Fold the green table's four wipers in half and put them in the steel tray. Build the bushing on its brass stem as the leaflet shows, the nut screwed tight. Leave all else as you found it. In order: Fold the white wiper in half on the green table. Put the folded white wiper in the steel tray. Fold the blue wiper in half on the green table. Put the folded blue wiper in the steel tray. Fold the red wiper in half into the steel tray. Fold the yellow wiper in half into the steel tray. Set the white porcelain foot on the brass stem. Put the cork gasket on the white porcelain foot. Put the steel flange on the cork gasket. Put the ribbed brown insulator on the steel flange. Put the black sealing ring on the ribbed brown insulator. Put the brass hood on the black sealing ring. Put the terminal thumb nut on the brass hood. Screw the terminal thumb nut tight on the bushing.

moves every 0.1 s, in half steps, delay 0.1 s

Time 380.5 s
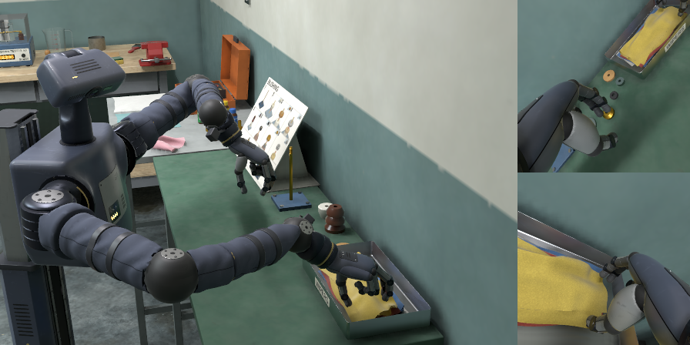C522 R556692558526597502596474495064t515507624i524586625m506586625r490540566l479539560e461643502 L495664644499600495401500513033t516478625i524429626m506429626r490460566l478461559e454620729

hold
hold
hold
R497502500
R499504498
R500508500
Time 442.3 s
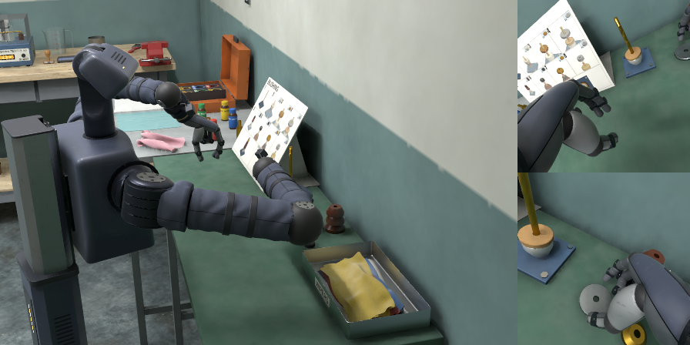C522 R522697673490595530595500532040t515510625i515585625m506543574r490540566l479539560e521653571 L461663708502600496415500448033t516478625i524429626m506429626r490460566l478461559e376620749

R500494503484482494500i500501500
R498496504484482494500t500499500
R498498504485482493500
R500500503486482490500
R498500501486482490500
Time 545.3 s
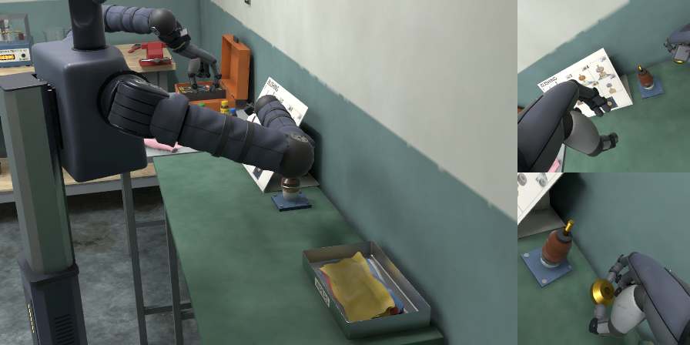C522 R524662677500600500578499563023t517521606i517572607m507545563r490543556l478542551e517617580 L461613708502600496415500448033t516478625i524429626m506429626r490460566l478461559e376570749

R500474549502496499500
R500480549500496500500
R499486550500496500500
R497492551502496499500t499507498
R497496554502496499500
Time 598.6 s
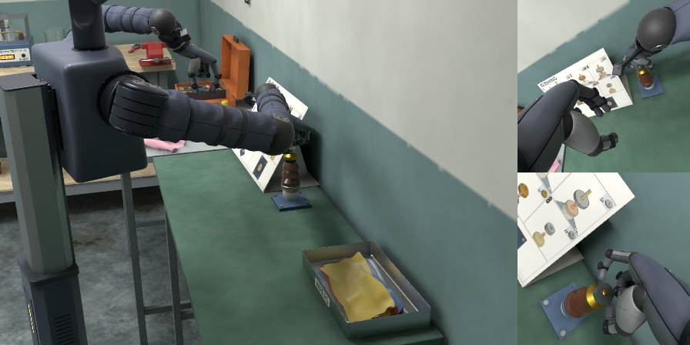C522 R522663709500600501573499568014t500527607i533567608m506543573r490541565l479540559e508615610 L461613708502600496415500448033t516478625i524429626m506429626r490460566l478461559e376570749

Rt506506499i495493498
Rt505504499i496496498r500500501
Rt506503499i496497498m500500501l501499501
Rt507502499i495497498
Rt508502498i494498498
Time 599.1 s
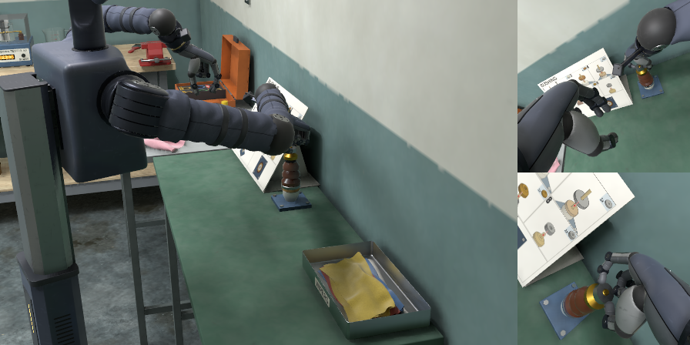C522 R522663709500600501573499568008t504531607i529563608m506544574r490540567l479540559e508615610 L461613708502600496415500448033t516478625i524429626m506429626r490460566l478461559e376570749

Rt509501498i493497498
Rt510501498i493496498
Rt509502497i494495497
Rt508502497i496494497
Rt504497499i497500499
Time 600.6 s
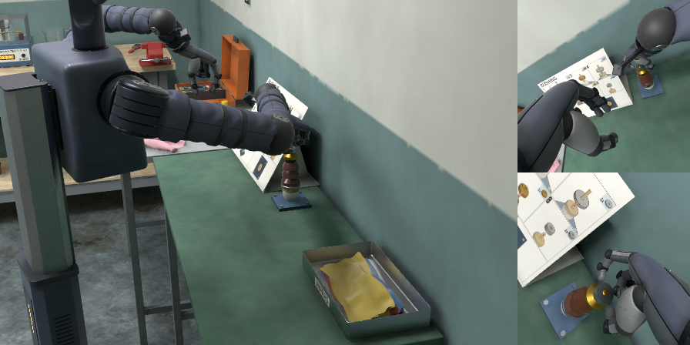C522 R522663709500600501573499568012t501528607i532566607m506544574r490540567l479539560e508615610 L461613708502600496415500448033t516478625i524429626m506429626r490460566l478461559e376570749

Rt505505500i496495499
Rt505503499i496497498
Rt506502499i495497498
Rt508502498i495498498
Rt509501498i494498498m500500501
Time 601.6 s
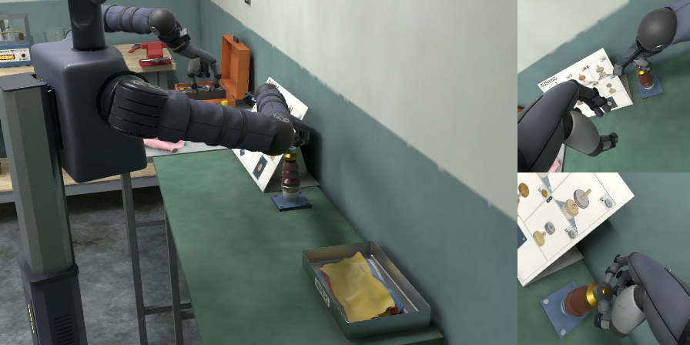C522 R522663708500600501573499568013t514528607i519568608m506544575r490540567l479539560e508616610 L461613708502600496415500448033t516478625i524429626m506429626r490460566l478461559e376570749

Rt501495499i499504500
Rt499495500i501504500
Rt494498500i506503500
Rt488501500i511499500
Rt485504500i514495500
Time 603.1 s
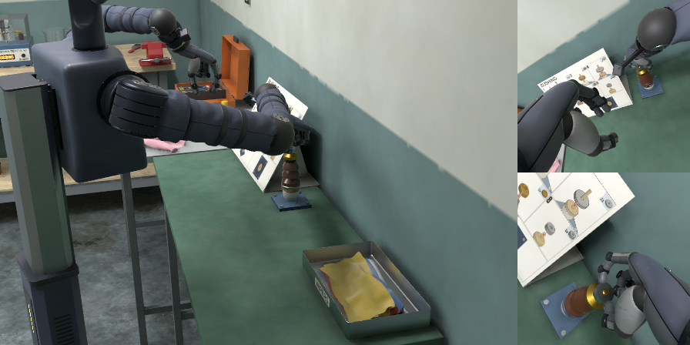C522 R522663709500600501573499568008t505531607i528564608m506544575r490540567l479539560e508615610 L461613708502600496415500448033t516478625i524429626m506429626r490460566l478461559e376570749

Rt509501497i493496497
Rt508502497i494495497
Rt507502497
Rt503496499i497500499
Rt502495499i499503500
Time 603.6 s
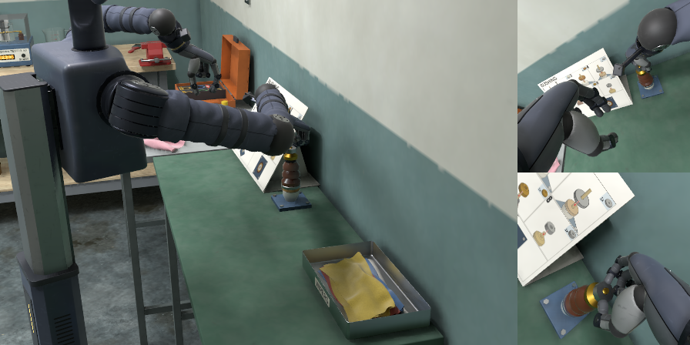C522 R522663708500600501573499568013t515528607i518568608m506544575r490540567l479539560e508616610 L461613708502600496415500448033t516478625i524429626m506429626r490460566l478461559e376570749

Rt501495500i500505500
Rt497497500i504504500
Rt490500500i509500500
Rt485503500i513496500
Rt486505500i512494500
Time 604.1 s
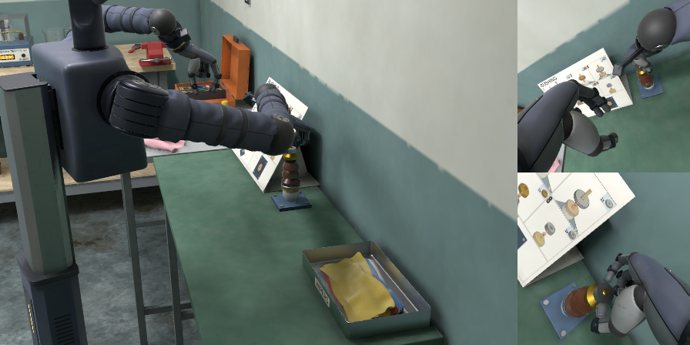C522 R522663709500600501573499568021t513522606i521572608m506544575r490540567l479539560e508616610 L461613708502600496415500448033t516478625i524429626m506429626r490460566l478461559e376570749

Rt492505500i506494500
Rt500507499i500493499
Rt505508499i496492498
Rt507507499i496493498
Rt505504500i497496499
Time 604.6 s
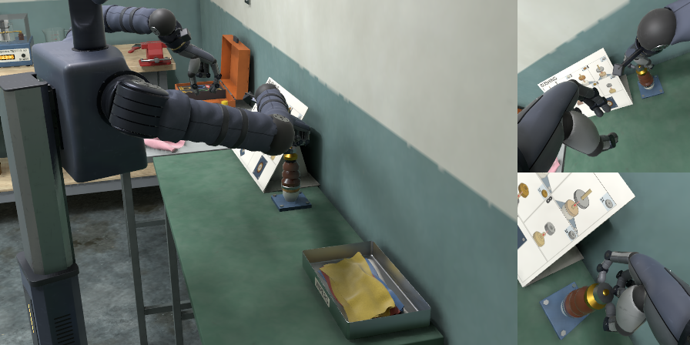C522 R522663709500600501573499568008t502531606i530563607m506544575r490540567l479539560e508615610 L461613708502600496415500448033t516478625i524429626m506429626r490460566l478461559e376570749

Rt505503500i496497499
Rt506502499i495497498
R500502500t508501498i494498498
Rt509501498i494497498
Rt509501498i493496498
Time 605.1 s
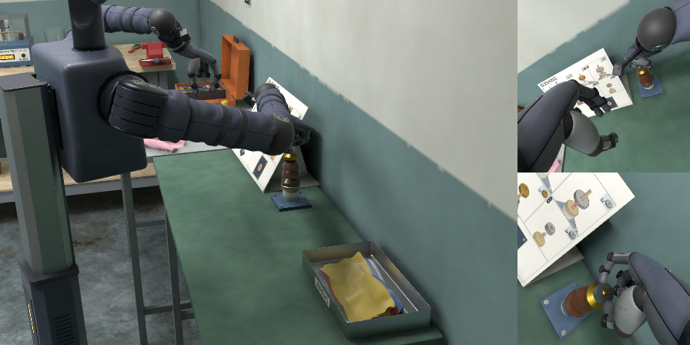C522 R522663709500600501573499568009t506531607i527565608m506544575r490540567l479539560e508615610 L461613708502600496415500448033t516478625i524429626m506429626r490460566l478461559e376570749

Rt509502498i494495498
Rt508502497i495495497
Rt504496499i496500499
Rt503496499i498503499
Rt501495500i499505500
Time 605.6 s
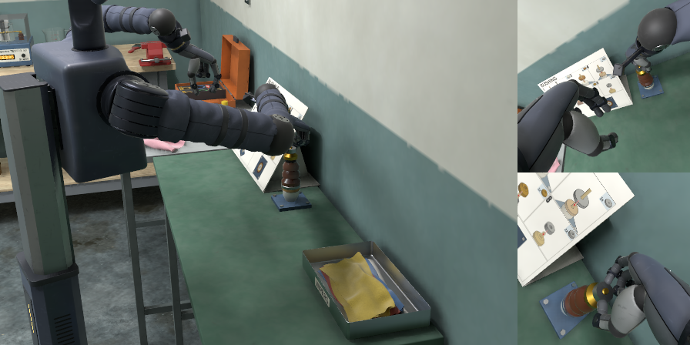C522 R522663708500600501573499568014t516527607i518568608m506544575r490540567l479539560e508616610 L461613708502600496415500448033t516478625i524429626m506429626r490460566l478461559e376570749

Rt499497500i502504500
Rt493499500i507501500
Rt487501500i512497500
Rt485504500i514495500
Rt490505500i509494500
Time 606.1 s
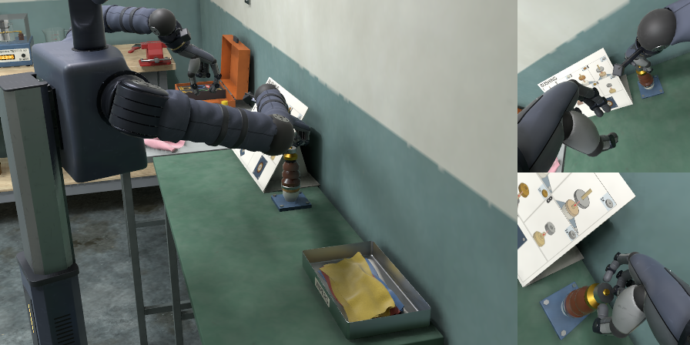C522 R522663709500600501573499568020t510523606i524571608m506544575r490540567l479539560e508616610 L461613708502600496415500448033t516478625i524429626m506429626r490460566l478461559e376570749

Rt497507499i502494499
Rt503508499i497492499
Rt505508499i495492498
Rt505505500
Rt505503499i496497498
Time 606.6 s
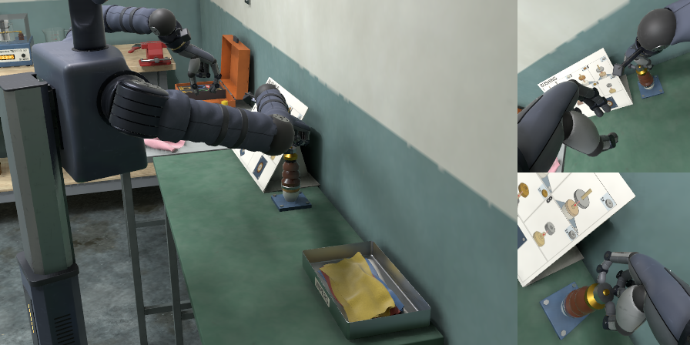C522 R522663709500600501573499568007t503532606i530562607m506544575r490540567l479539560e508616610 L461613708502600496415500448033t516478625i524429626m506429626r490460566l478461559e376570749

Rt506502499
Rt507501499i494498498
Rt509501498i494498498
Rt510501498i493497498
Rt509501498i493496498
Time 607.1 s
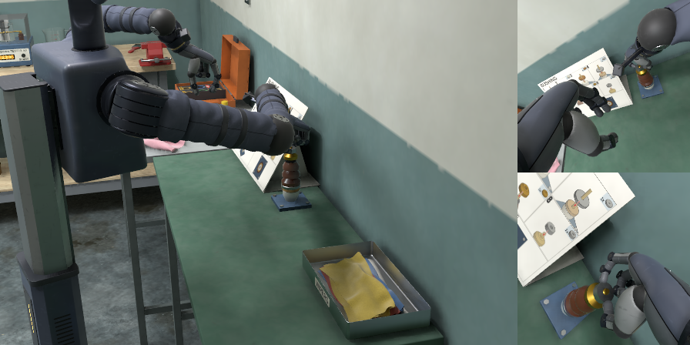C522 R522663709500600501573499568010t507531607i526566608m506544575r490540567l479539560e508616610 L461613708502600496415500448033t516478625i524429626m506429626r490460566l478461559e376570749

Rt508502497i494495497
Rt506502497
Rt503496499i498501499
Rt501495499i499504500
Rt500495500i500505500
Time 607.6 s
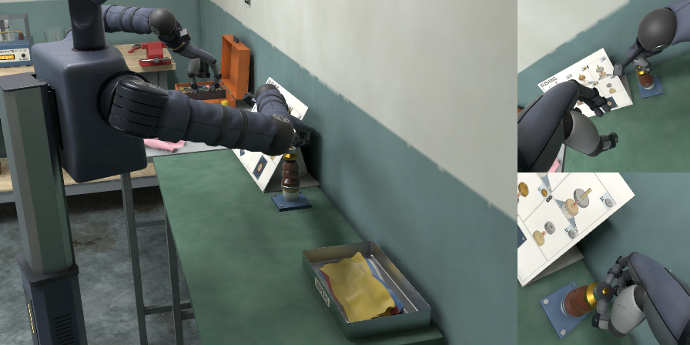C522 R522663708500600501573499568014t516528607i518568608m506544575r490540567l479539560e508616610 L461613708502600496415500448033t516478625i524429626m506429626r490460566l478461559e376570749

Rt495497500i504503500
Rt489500500i510499500
Rt485503500i514496500
Rt487505500i511495500
Rt494506500i505494500
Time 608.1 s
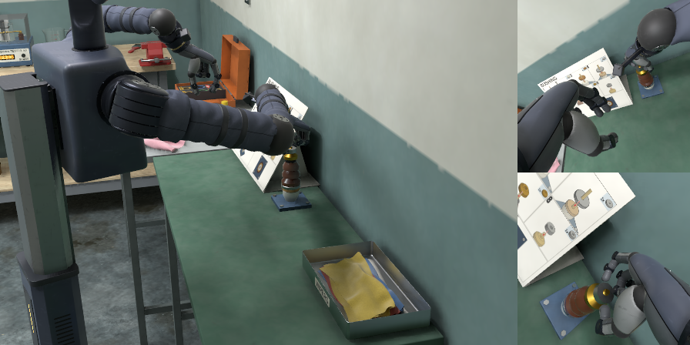C522 R522663709500600501573499568019t507523606i527571608m506544575r490540567l479539560e508616610 L461613708502600496415500448033t516478625i524429626m506429626r490460566l478461559e376570749

Rt501508499i499492499
Rt506509499i496491498
Rt506506499
Rt505503500i496496499
Rt506502499i496497498
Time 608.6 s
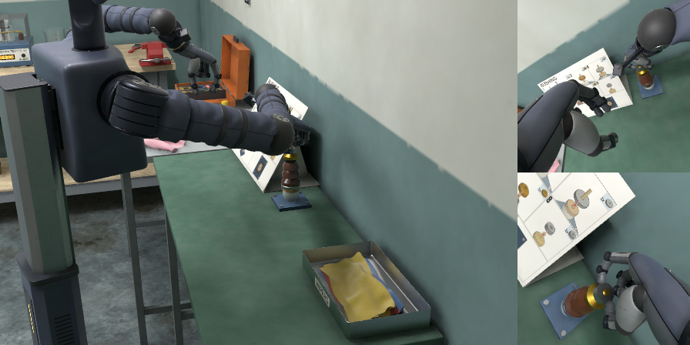C522 R522663709500600501573499568006t503532606i530562607m506544575r490540567l479539560e508616610 L461613708502600496415500448033t516478625i524429626m506429626r490460566l478461559e376570749

Rt507502499i495498498
R500502500t508501498i494498498
Rt509501498i493497498
Rt509501498i493496498
Rt509502497i494495497
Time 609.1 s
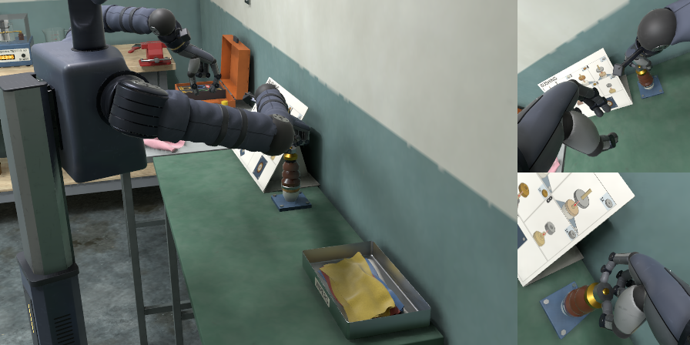C522 R522663708500600501573499568010t509530607i525567608m506544575r490540567l479539560e508616610 L461613708502600496415500448033t516478625i524429626m506429626r490460566l478461559e376570749

Ri495494497
Rt503496499i496500499
Rt502496500i498503500
Rt501495500i500505500
Rt498497500i503504500
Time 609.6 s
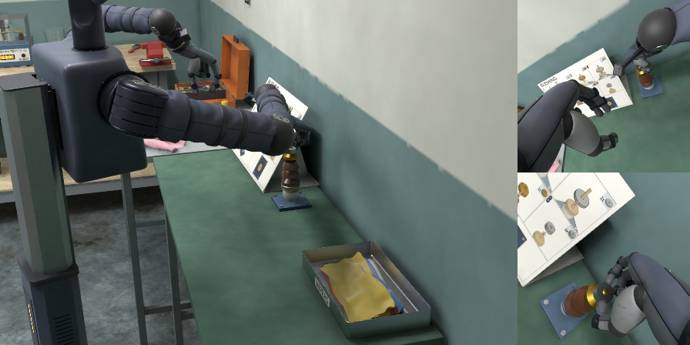C522 R522663709500600501573499568016t516525607i517568608m506544575r490540567l479539560e508616610 L461613708502600496415500448033t516478625i524429626m506429626r490460566l478461559e376570749

Rt492499500i508501500
Rt486502500i513497500
Rt486504500i513495500
Rt491505500i507494500
Rt498507499i501493499
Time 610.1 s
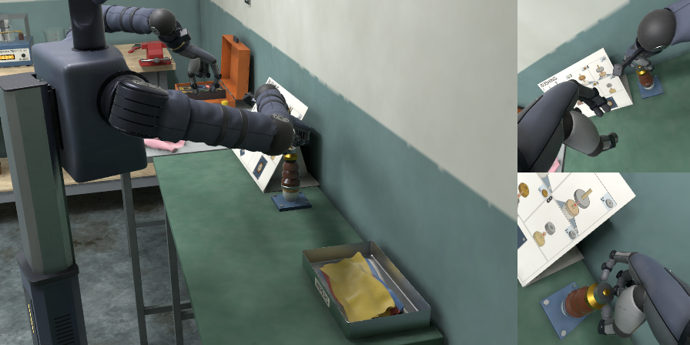C522 R522663709500600501573499568018t504524607i530570608m506544575r490540567l479539560e508616610 L461613708502600496415500448033t516478625i524429626m506429626r490460566l478461559e376570749

Rt504508499i497492498
Rt506508499i496492498
Rt506504500i497495499
Rt505503499i496497499
Rt506502498i495498498
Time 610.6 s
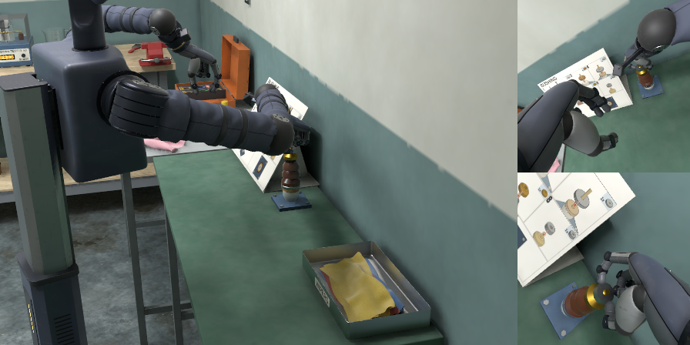C522 R522663709500600501573499568007t503532606i530562607m506544575r490540567l479539560e508616610 L461613708502600496415500448033t516478625i524429626m506429626r490460566l478461559e376570749

Rt507502498i494498498
Rt509501498i494498498
Rt509501498i493497498
Rt509501497i493496497
Rt508502497i494495497
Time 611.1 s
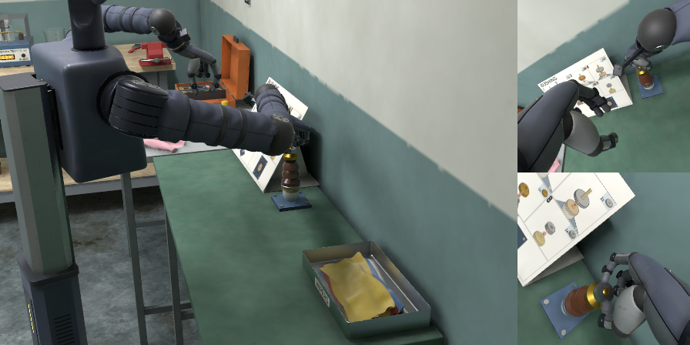C522 R522663708500600501573499568011t510530607i524567608m506544575r490540567l479539560e508616610 L461613708502600496415500448033t516478625i524429626m506429626r490460566l478461559e376570749

Ri497494498
Rt502496499i498501500
Rt501495499i499505500
Rt499495500i501505500
Rt494498500i506503500
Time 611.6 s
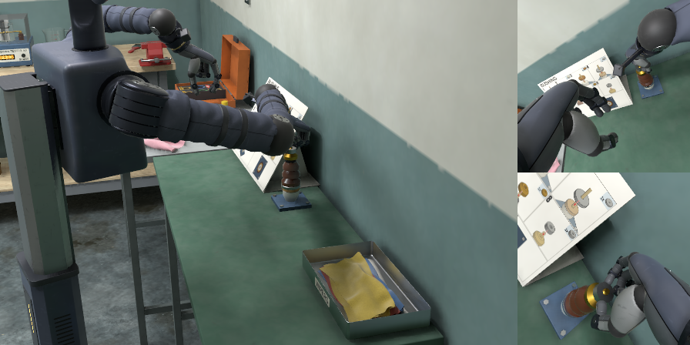C522 R522663709500600501573499568017t516525606i517569608m506544575r490540567l479539560e508616610 L461613708502600496415500448033t516478625i524429626m506429626r490460566l478461559e376570749

Rt489501500i512498500
Rt485504500i514495500
Rt489505500i510494500
Rt495506500i503494500
Rt502507500i498492499
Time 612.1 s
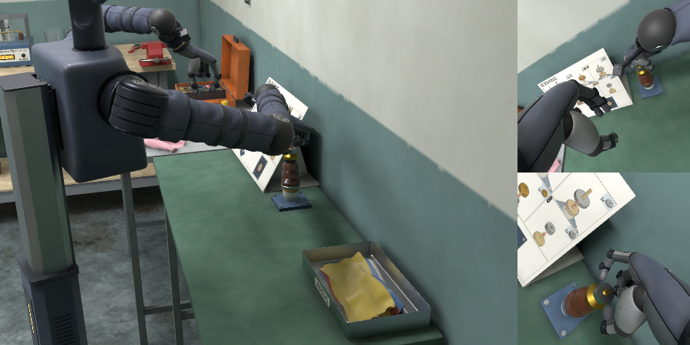C522 R522663709500600501573499568016t502526606i532568608m506544575r490540567l479539560e508616610 L461613708502600496415500448033t516478625i524429626m506429626r490460566l478461559e376570749

Rt505508499i495492498
Rt506505499
Rt505503499
Rt506502499i496497498
Rt507502499i495498498
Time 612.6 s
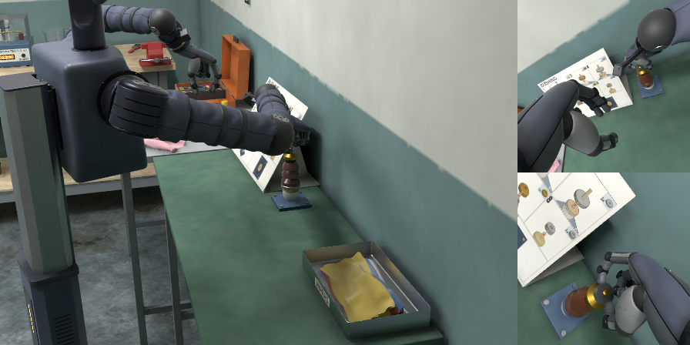C522 R522663709500600501573499568007t504531607i530562608m506544575r490540567l479539560e508616610 L461613708502600496415500448033t516478625i524429626m506429626r490460566l478461559e376570749

Rt508501498i493498498
Rt509501498i493497498
Rt509501497i493496497
Rt508502497i494495497
Rt507502497
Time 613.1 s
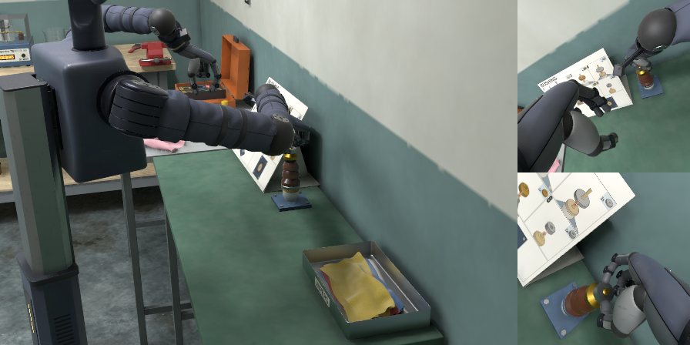C522 R522663708500600501573499568012t511529607i522568608m506544575r490540567l479539560e508616610 L461613708502600496415500448033t516478625i524429626m506429626r490460566l478461559e376570749

Rt503496499i497500499
Rt502495499i499504500
Rt500495500i500505500
Rt497497500i504504500
R499500498t490500500i509500500
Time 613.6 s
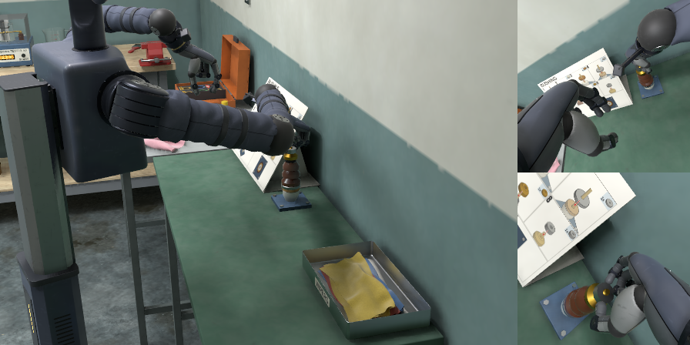C522 R522663709500600501573499568019t517523606i517571608m506544575r490540567l479539560e508616610 L461613708502600496415500448033t516478625i524429626m506429626r490460566l478461559e376570749

Rt486503500i514496500
Rt486505500i512494500
Rt492506500i506494500
Rt500507499i500493499
R500500500t505508499i496492498
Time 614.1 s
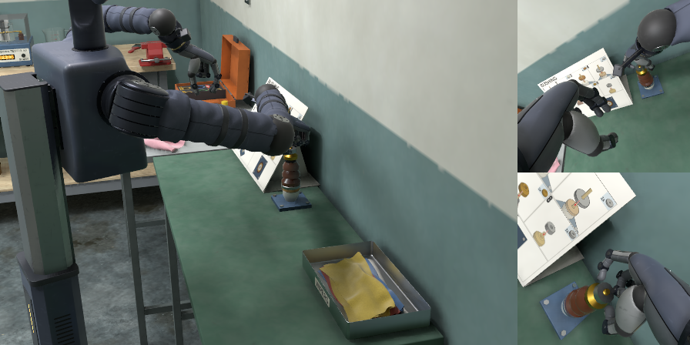C522 R522663709500600501573499568014t500527606i532567608m506544575r490540567l479539560e508616610 L461613708502600496415500448033t516478625i524429626m506429626r490460566l478461559e376570749

Rt507506499i496493498
hold
Rt505503499i496497498
Rt506502499i495498498
Rt508501499i494498498
